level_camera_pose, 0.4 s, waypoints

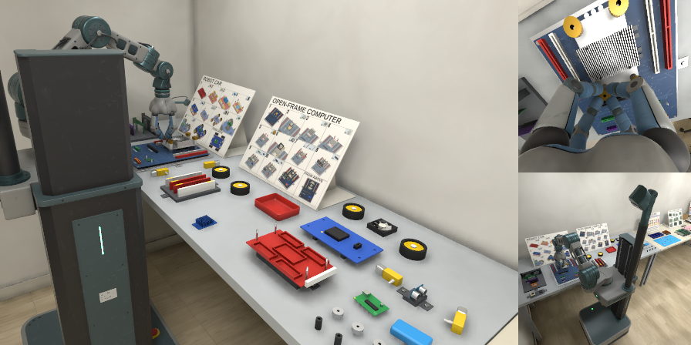R -366 484 1514, 0 100 1, -50 1 -87, 14, tips 0 -16 157, 17 0 156, 0 17 157, -17 0 157. Base. Camera 558, 2 39 92, 100 -5 0
R409621628500600501450501413014t500500500i500500500m500500500r500500500 B500500500

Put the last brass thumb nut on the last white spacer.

R408621628500600501451501413021t500495500i505500500m500505500r495500500
